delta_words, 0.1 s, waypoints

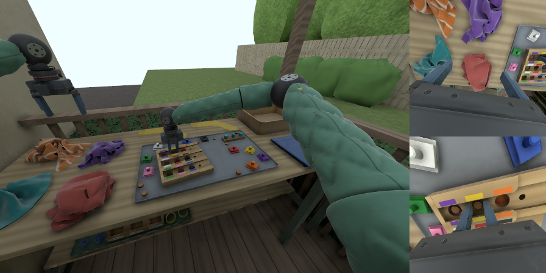R -170 475 603, 0 100 0, 92 0 39, 26. L -550 208 512, 0 100 0, 99 0 16, 110. Camera 1315, 0 53 85, 100 0 0

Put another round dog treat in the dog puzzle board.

R left 2 up 19 near 5 cw 1 open 8 L near 1 tipaway 0
